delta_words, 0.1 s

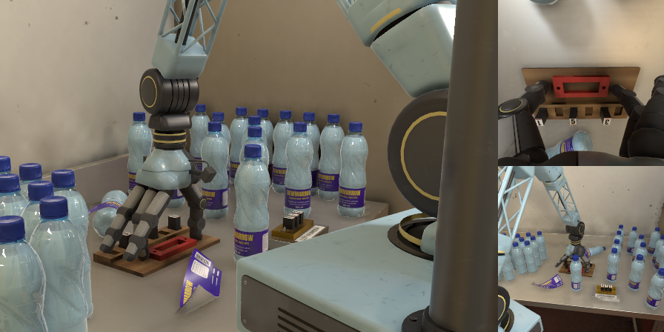R -142 364 1019, 0 100 -1, -61 -1 -79, 114, tips 0 -70 176, 30 124 157, 0 67 178, -30 124 157. Camera 395, 0 21 98, 100 -1 0

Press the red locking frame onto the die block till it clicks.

R right 0 tipaway 0 close 9t500505500i500500500m500495500r500500500
